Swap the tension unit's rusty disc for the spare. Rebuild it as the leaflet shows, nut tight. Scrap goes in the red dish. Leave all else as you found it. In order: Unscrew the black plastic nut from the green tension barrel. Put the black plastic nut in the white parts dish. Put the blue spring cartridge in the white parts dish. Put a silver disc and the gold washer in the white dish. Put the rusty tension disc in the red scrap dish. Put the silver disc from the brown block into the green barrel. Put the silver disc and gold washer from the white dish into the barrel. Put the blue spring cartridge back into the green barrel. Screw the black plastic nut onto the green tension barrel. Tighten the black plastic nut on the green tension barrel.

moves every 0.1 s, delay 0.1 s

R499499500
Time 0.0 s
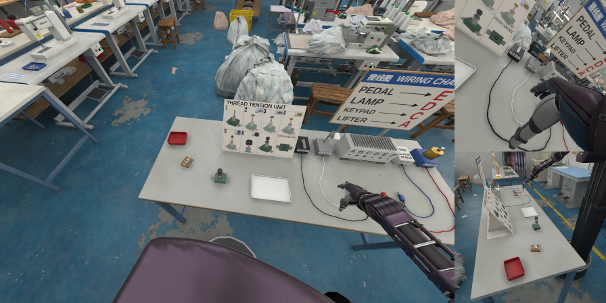C555 R614657303500600500537500593081t513490603i518589604m503590605r489590602l476588586e606587219

B500505500
B500518499
B501533499
B501542499
B501542499
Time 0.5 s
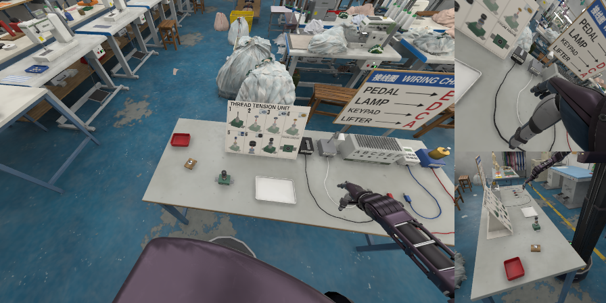C555 R613657304500600500537500593081t513490603i518589604m503590605r489590602l476588586e607587220

R499500500 B501533499
B501516500
hold
hold
hold
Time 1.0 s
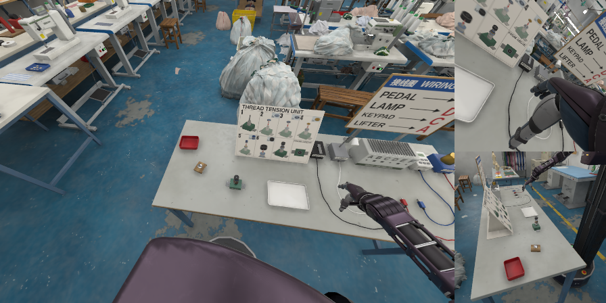C555 R615657303500600500537500593081t513490603i518589604m503590605r489590602l476588586e607587219

hold
hold
hold
hold
hold
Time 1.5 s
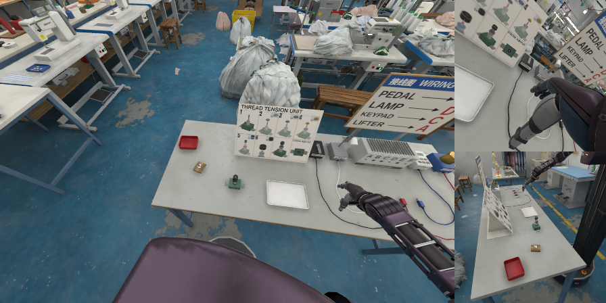C555 R614657303500600500537500593081t513490603i518589604m503590605r489590602l476588586e607587219

hold
hold
Rm500497500
Ri498500500m500480498r500487501l500496502
Ri496500500m501457483r500463494l502476506
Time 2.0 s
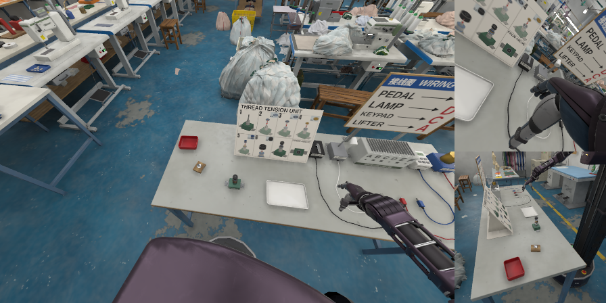C555 R614657303500600500537500593081t513490603i518589604m503589605r489590602l476588586e606587219

Ri496500500m502454463r502448471l505451493
Ri497500500m501471463r502460456l506451469
Rm501490478r502483464l504472462
Rr501497484l501494472
Rm500499496l500500491
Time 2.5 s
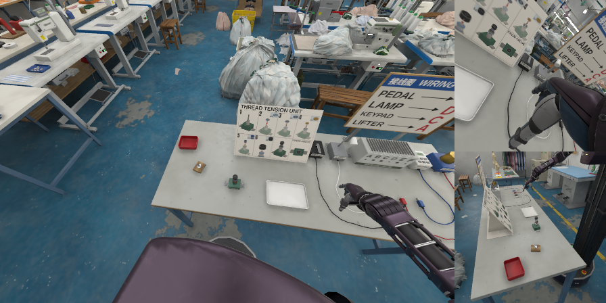C555 R614657303500600500537500593061t513489603i513589604m505537566r491534560l482532557e606587219

Rt500503501i500497501r500500496l500501496
R492499505t500512501i500489501
R484499511500501500500t500511501
R473500518500502500500t500512500i500487500
R464499524500502500500t500511500i500488500
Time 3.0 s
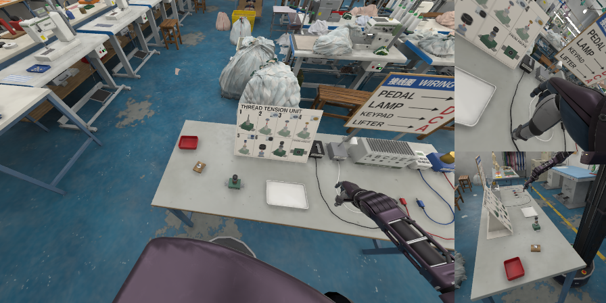C555 R610657306500600500538500593044t513500605i513578605m505537563r492534556l482533551e605589221

R459499528500502499500t500512500i500488500
R457499528500502499500i500492500m500500499l501500499
R455499527500502500500t499500500i500498500
R454499525500502500500t500502500i500499500
R453500522500502500500t500501500i500497500e478517527
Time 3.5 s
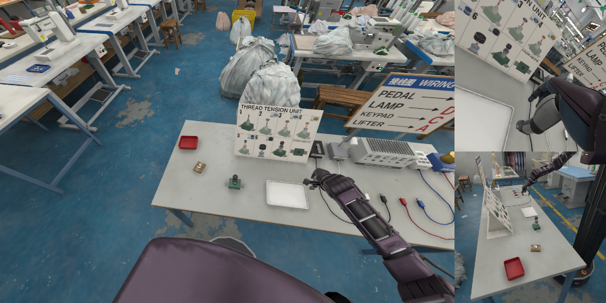C555 R587657320500600500541500591027t512511605i513565605m505537562r492534556l482533550e597600233

R451499520500503500500t502518497i502481496m500500499r500500498l500500499e477515527
R451499517t500504500i500496500m500500501r500500499l500499500
R450499515500502500500t500498500i499505501m500500501r500500501
R449499512500502500500t499493501r500500501l500500501
R450499510500502500500
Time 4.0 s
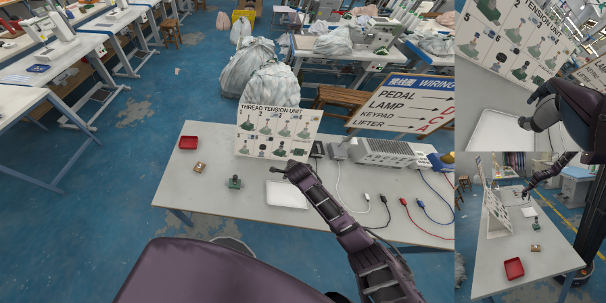C555 R561657330500600500545500589019t513517604i513561605m505537563r492534555l482532550e583609247

R459500506500502500500
R470500503
R473498503501500500500e499491519
R474499502501500500500e518468536
R476500500500501500500e520454547
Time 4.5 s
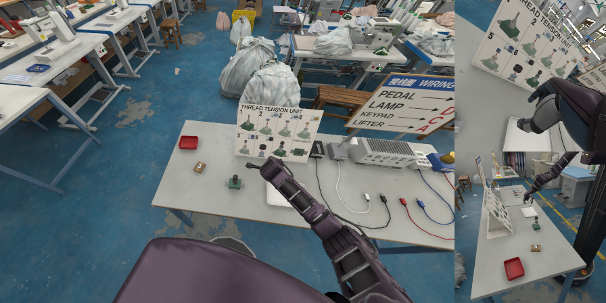C555 R541656333500600501547499588023t513515605i513564606m505537563r492534555l482533550e572612257

R470501499499502500500e505448554
R460500498499503500500e486449557
R455500497499503500500e469457551
R451501496498502500500e457467542
R455505495499502500500e456482528
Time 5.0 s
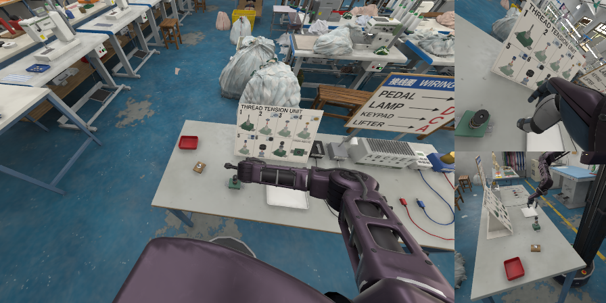C555 R522657332500600501551499586023t513515605i513564606m505537563r492534555l482533550e570588283

R462510496500502500500e460497515
R475514497e473510503
R487516498e487517494
R496511499e495513494
R499504499e499505497
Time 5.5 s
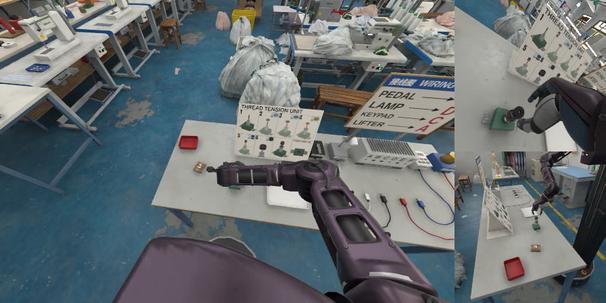C555 R508664331500600500552500585023t513515605i513564606m505537563r492534555l482533550e553588290

R499500499500500500500
hold
hold
R500500500
R501503501
R502511503e499511494
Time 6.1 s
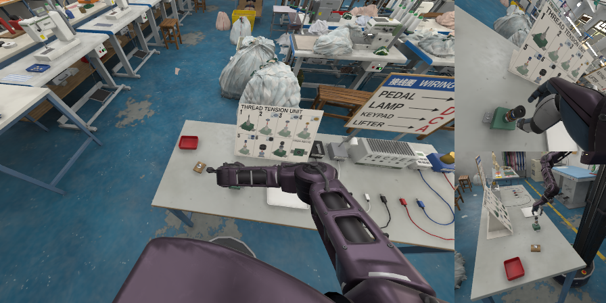C555 R508664331500600500552500585023t513515605i513564606m505537563r492534555l482533550e552589289

R502518504e497519489
R501519502e496520488
R500514500e496516490
R499507499
hold
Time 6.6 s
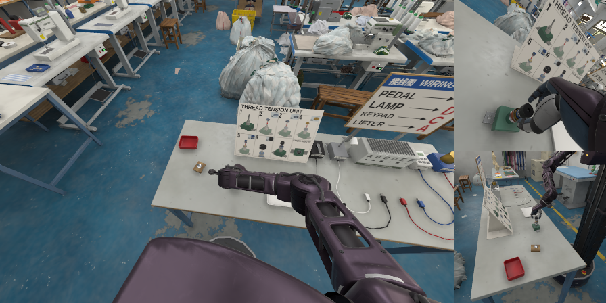C555 R509672332500600500553500585023t513515605i513564606m505537563r492534555l482533550e551597285

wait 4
R499499499
hold
hold
Rt500505500i500495500
Rt500507500i500494500
Ri500493500
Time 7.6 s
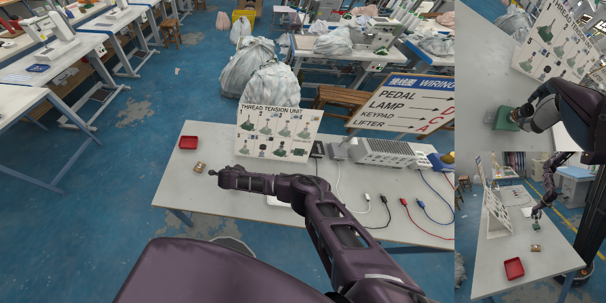C555 R509672332500600500552500585020t513517605i513562606m505537563r492534555l482533550e550597284

Rt500505500i500493500
Rt500505500i500493500
Rt500499500i500493500
Rt500503499i500495499
Rt501512497i502487496m500500498r500500499l500500499
Rt502521493i504481492m500500497r500500497l500500498
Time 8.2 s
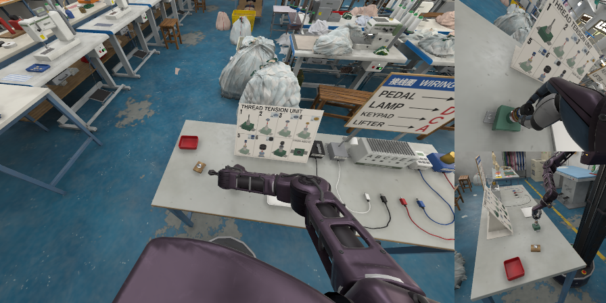C555 R509672332500600500552500585011t512521605i513554606m505537563r492534555l482533550e550597284

Rt502524491i504478490l501500498
R499500499500499500500t502525491i503477490m500500497l501500498
R499499500500488500500t503524492i502477490m500500497r500500498l501500498e510500497
R499499500500473500500t504523492r500500498
R499500500500465500500m500500497r500500498l500500498
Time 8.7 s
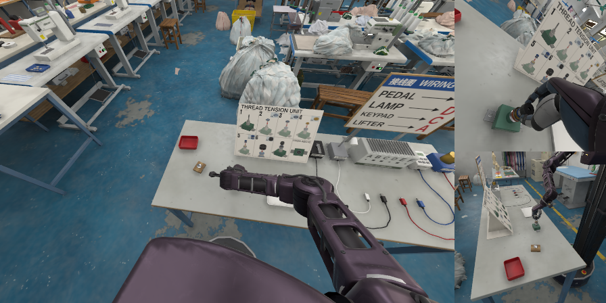C555 R509672332500600500541500591009t511523604i514553606m505537558r492534552l483533547e552598284

R500499499500463500500
R500499499500463500500i504478491m500500498r500500498l500500498
R500500499500464500500m500500498r500500498e521489499
R500499499500476501500
R500499499500490501500
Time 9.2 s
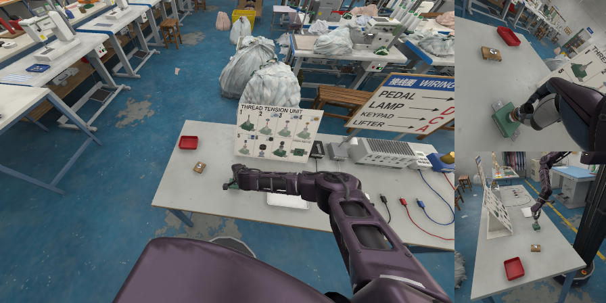C555 R509672332500600501476500597009t514523604i514553606m505537554r492534549l482533545e564592284

Rt501523492i503477490m500501498r500501499l500501499
hold
Rt501520493i503480492m500501499
Rt500508498i502491498m500500501
Rt500499500i501501500r500499501l500499501
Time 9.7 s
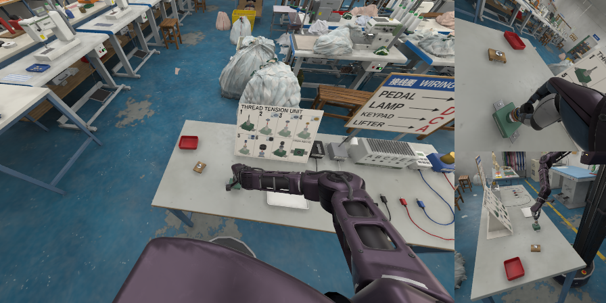C555 R509672332500600500472500596010t514523604i514553606m505538552r492534548l482534544e566591284

R499500500t500497500i500503500m500499501
R499500500500499499500t500495500i500504500
Rt499487499i500514499m500499503r500500502l500500501
R499499500500499500500t499489500i499512499m500500505r500500502l501499502
R497499506500500500500t499494500m500500505r500501504l501500504
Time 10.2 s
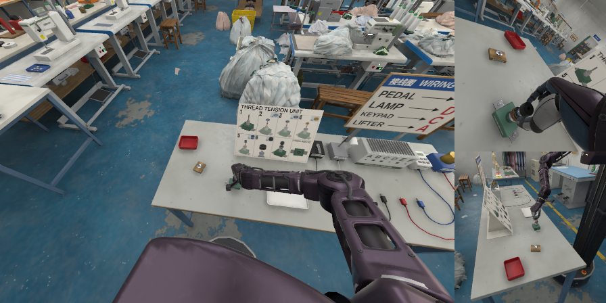C555 R509672332500600500471500596023t514514604i514563606m505537555r492533550l482533545e566591284

R495498513500501500500i499502500m500500505r500500503
R497498514m500500504
R503499510500501500500r500500502l500500502
R505499510t499505500
R504499512t498508500
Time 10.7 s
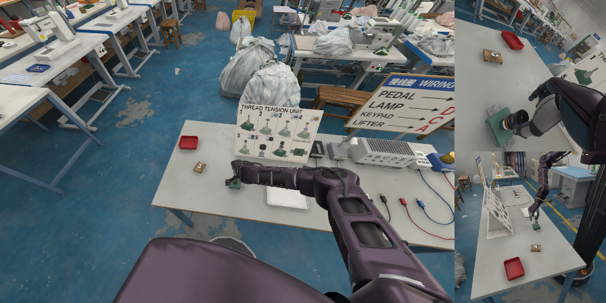C555 R509672337500600500472500596036t514504604i513568605m505537562r492534554l482533549e563590286

R499499512t499511500r499500501
R493499510t501512500
R489500506t503510500
R487500502t504507500
R487500497t505503500
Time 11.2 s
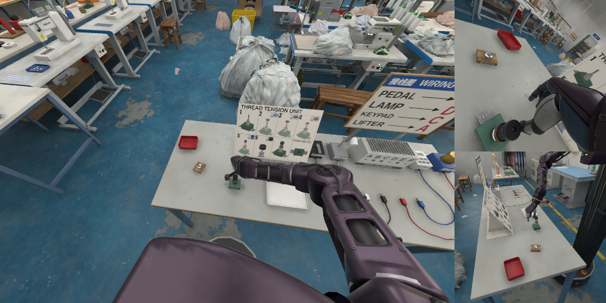C555 R507672342500600500472500596024t509515604i513568605m505537562r491534555l482533550e559589287

R488500493t505500500
R492500490t505496500
R496500489t502494500
R502500489t501493501
R505500490t499493501
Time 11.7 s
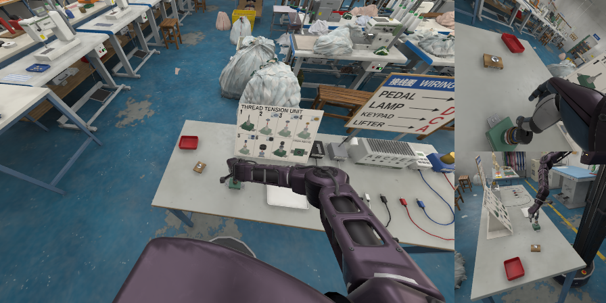C555 R503671338500600500472500596023t517517604i513568605m505537562r491534555l482533550e559590287

R509500493t496492501
R511500496t495493500
R512500501t494495500
R511500506t492498499
R508500509t492502499
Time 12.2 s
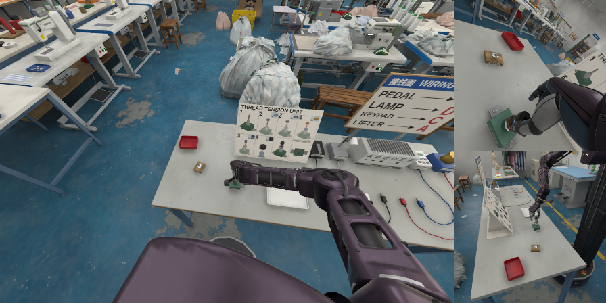C555 R508671336500600500472500596035t517505605i513568605m505537562r491534555l482533550e563591285

R504500512t493506500
R498499512t496508500
R494499510t499508500
R490500506t502507500e489497506
R488500502t504505500
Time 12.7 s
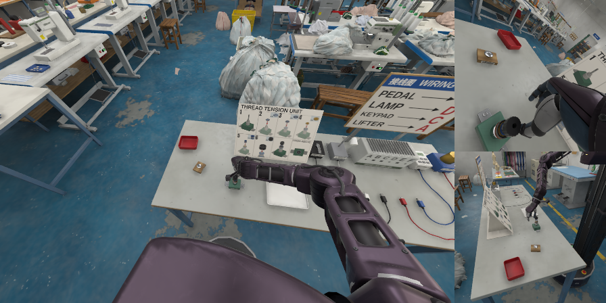C555 R508671341500600500472500596030t506510604i513568605m505537562r491534555l482533550e561590286

R488499498t506504501
R488500493t507501501
R491500489t507498501
R495501487t507494501
R501501487t504491501
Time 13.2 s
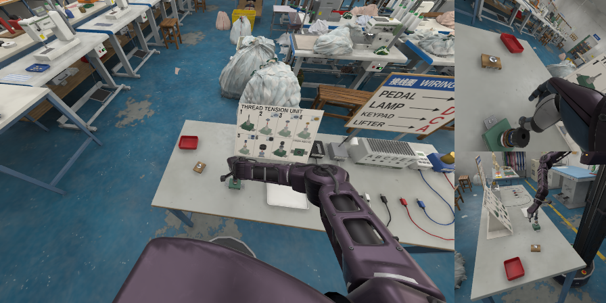C555 R503671339500600500472500596021t513519604i513568605m505537562r491534555l482533550e558589287

R506501488t501490500
R509501492t498491500
R511501496t496492500
R512500501t494495500
R512500505t493498500
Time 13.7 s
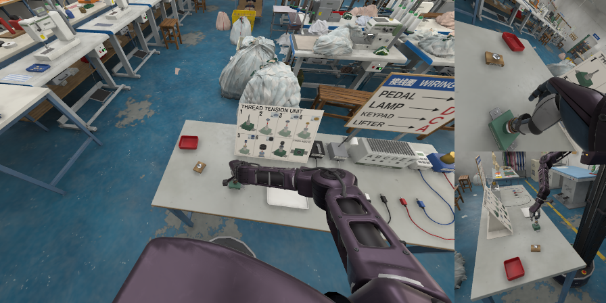C555 R506671336500600500472500596032t519507605i513568605m505537562r491534555l482533550e562590286

R509500509t492501500
R504500511t493505500
R498500511t495508500
R494500510t498510500
R493499510t502510500
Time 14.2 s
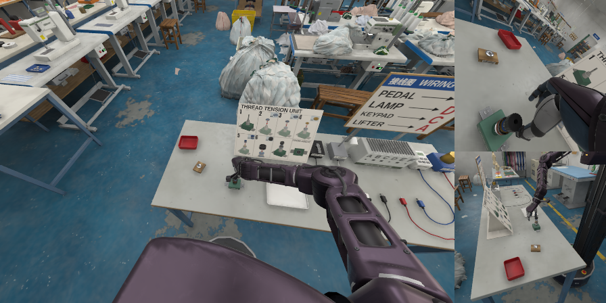C555 R509671340500600500472500596035t507505604i513568605m505537562r491534555l482533550e562589286

R493499511t504509500
R495500507t505506500
Rt503500500
Rt502497500
hold
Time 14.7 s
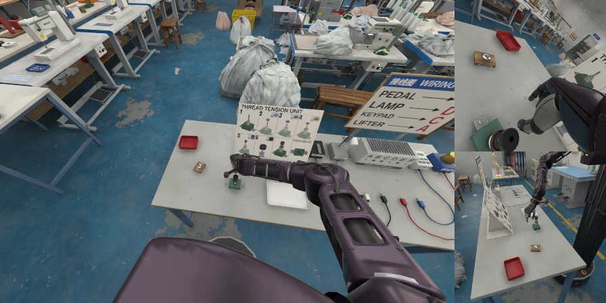C555 R507671344500600500472500596026t512514604i513568605m505537562r491534555l482533550e558589288

hold
R497500496
R494500492e500499500
R492500490
R490500490
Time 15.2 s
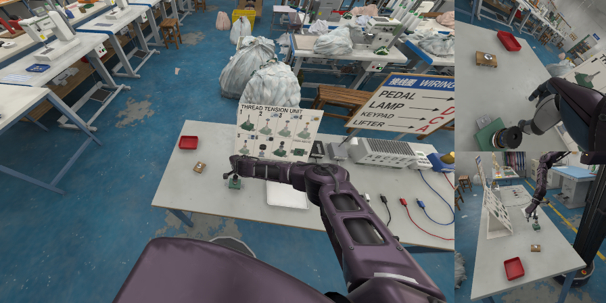C555 R506671343500600500472500596026t510514604i513568605m505537562r491534555l482533550e558589288

R492500488t503493501
R495500487t504490501
R501501487t503488501
R506501488t500488501
R510500492t497490500
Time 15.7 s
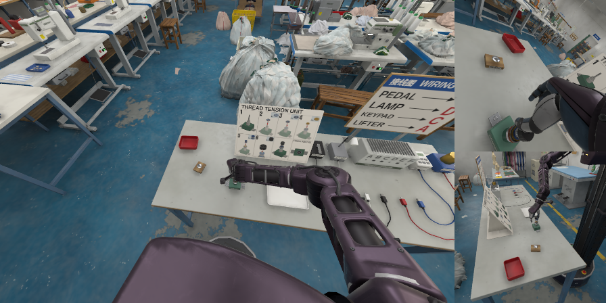C555 R504671337500600500472500596027t517512605i513568605m505537562r491534555l482533550e560590287

R511500497t496494500
R510500502t495498500
R509500505t496501500
R506499508t496504500
R502499510t498506500
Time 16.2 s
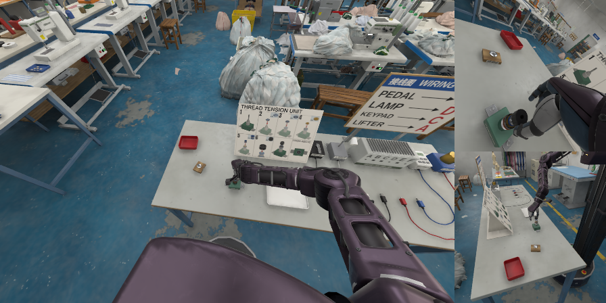C555 R509671337500600500472500596036t512503605i513568605m505537562r491534555l482533550e563590285

R497499510t499507500
R493500509t501507500
R489500506t503508500
R487500502t505508500
R487500497t507506500e492499503
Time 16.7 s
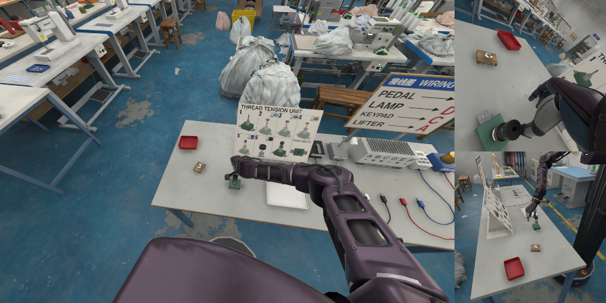C555 R507671342500600500472500596031t507509604i513568605m505537562r491534555l482533550e560589287

R487500493t508502500
R491500490t508498500
R495500487t506494501
R500501487t503492501
R505501488t500491501
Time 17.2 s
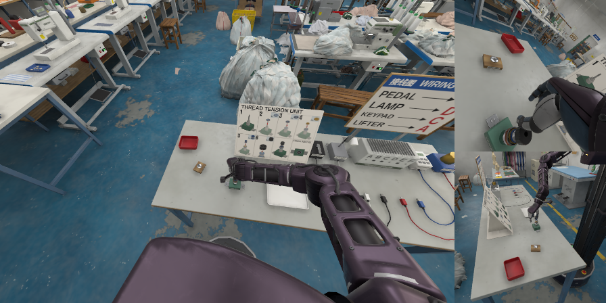C555 R503671338500600500472500596022t517518604i513568605m505537562r491534555l482533550e559589287

R509501492t498491501
R511500496t496493500
R511500501t494495500
R510500505t492498500
R508500509t492501500
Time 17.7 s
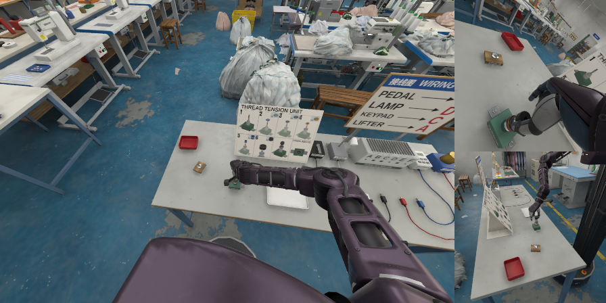C555 R508671336500600500472500596035t518505605i513568605m505537562r491534555l482533550e563590286

R504500512t492505500
R499499512t495508500
R494499510t498509500
R489500506t502509500
R488500502
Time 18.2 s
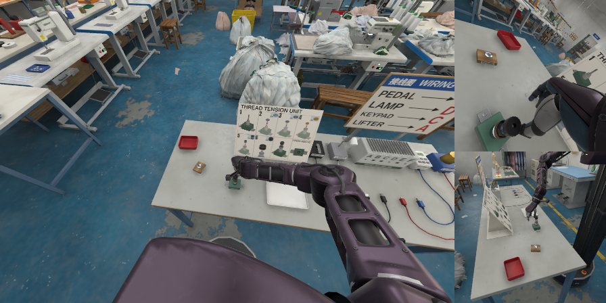C555 R508671341500600500472500596030t507509604i513568605m505537562r491534555l482533550e561589287

R488500497t506504500
R488500493t507501500
R491500490t507498500e499501500
R495500487t507494501e503501499
R501501487t504492501e507502497
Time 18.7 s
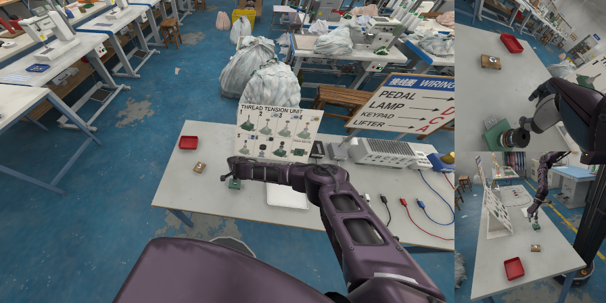C555 R503670339500600500472500596020t513519603i513568605m505537562r491534555l482533550e558589287

R506501488t502490501
R510501492t499490501
R511501496t496492500
R512500501t494494500
R511500505t492498500
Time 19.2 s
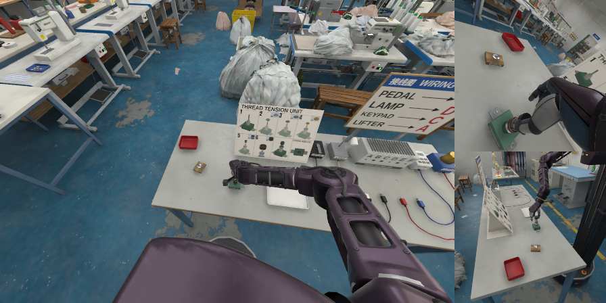C555 R506671336500600500472500596031t519509605i513568605m505537562r491534555l482533550e562590286

R508500509t493502500
R503500511t496505500
R501500511t499506500
R502500510t501506500
R502499507t502504500
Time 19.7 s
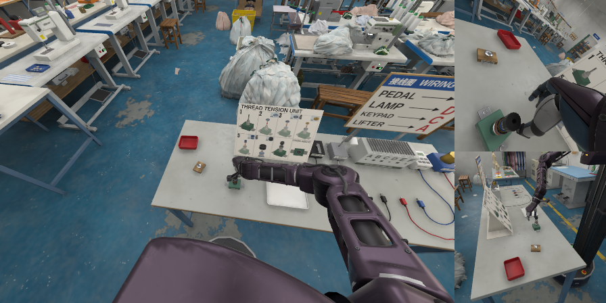C555 R510671341500600500472500596031t510509604i513568605m505537562r491534555l482533550e562588286

Rt502502500
Rt502500500
hold
hold
R495500498
R490500497
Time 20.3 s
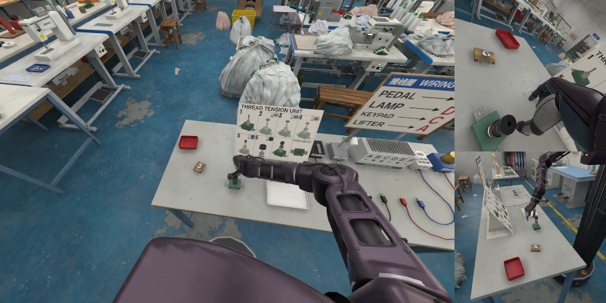C555 R510671342500600500472500596029t512511604i513568605m505537562r491534555l482533550e562588287

R488500498
R487500499
R487500496t503498501e492500503
R488500493t504497501
R493500489t504495501
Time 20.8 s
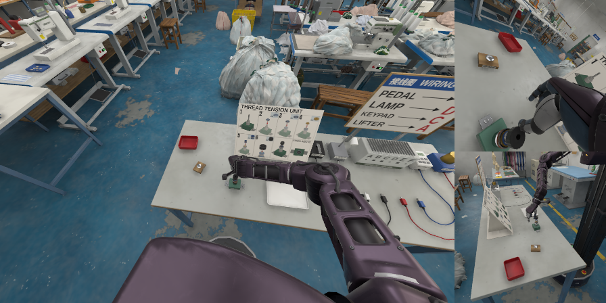C555 R505670341500600500472500596024t511516604i513568605m505537562r491534555l482533550e558588288

R497501488t502493500
R502501488
R506500490t498494500
R509500494t497497500
R510500497t496499500
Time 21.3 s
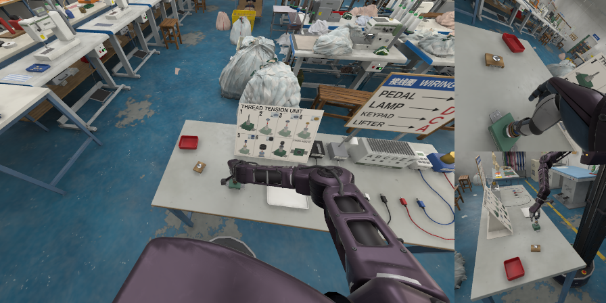C555 R505670336500600500472500596032t516507605i513568605m505537562r491534555l482533550e561590287

R509500501t496502500
R508499506t496504500
R506499509t497506499
R502500510t500507499
R497500510t502506500
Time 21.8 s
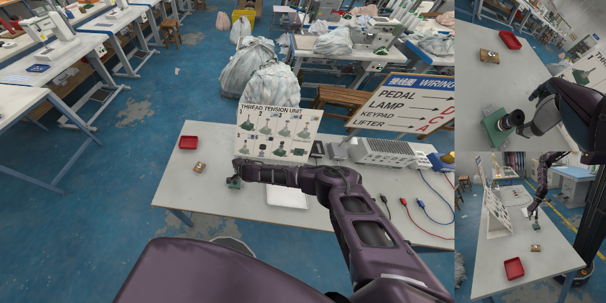C555 R509670339500600500472500596032t509508604i513568605m505537562r491534555l482533550e563589286

R493499508t503505500
R489499505
R488500502t503502500e489499504
R488500497t504499501
R489500494t504496501
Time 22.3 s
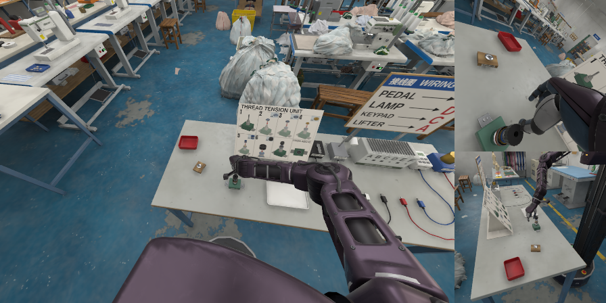C555 R506670342500600500472500596024t511516604i513568605m505537562r491534555l482533550e559588288

R493500490t503495501
R497500488t501494500
R502500488t499494500
R506500490t498494500
R509500494t496496500
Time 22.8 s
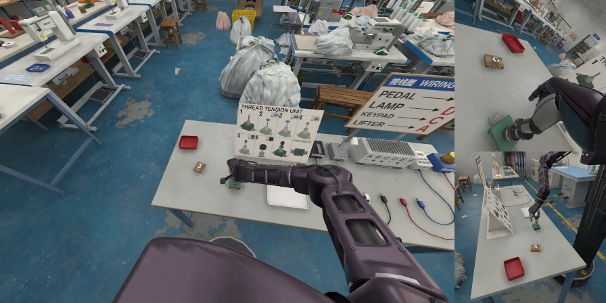C555 R504670337500600500472500596027t517512604i513568605m505537562r491534555l482533550e560589287

R510500497t495498500
R508500493t495501500
R506500487t496503500
R503500488t499503500
R501499494t501503500
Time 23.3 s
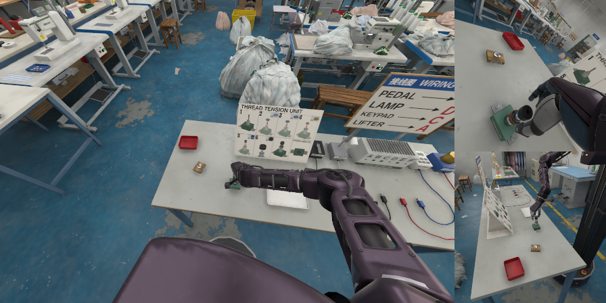C555 R508670332500600500472500596031t511508605i513568605m505537562r491534555l482533550e565590284

hold
hold
Rt501503500i500497500
R499501500t500505500i500495500
Ri500495500
Rt500504500i500495500
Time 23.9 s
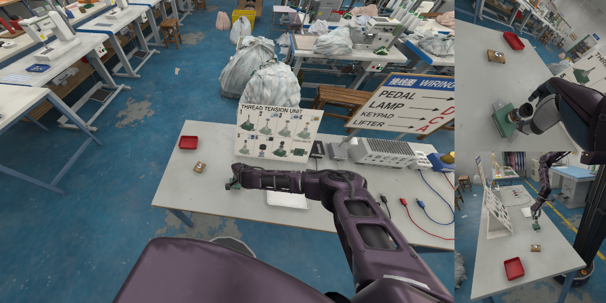C555 R508670332500600500472500596027t513512605i513566605m505537562r491534555l482533550e566590284

Rt500504500i500495500
Rt500504500i500495500
Rt500504500i500495500
Rt500505500i500494500
Rt500505500i500494500
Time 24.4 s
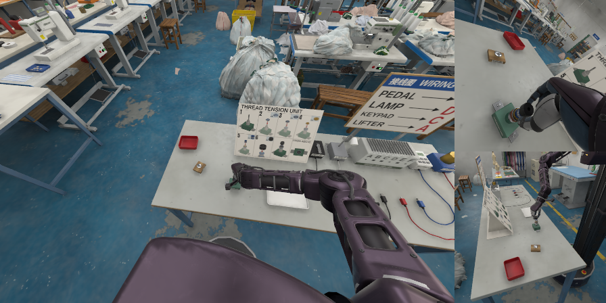C555 R508671332500600500472500596016t513519605i513558606m505537562r491534555l482533550e566590284

Rt500505500i500494500
Rt500503499i500496499
Rt500509497i501490496m500500499r500500499l500500499
Rt501516495i503484494m500500497r500500497l500500498
Rt501519494i503483493l501500498
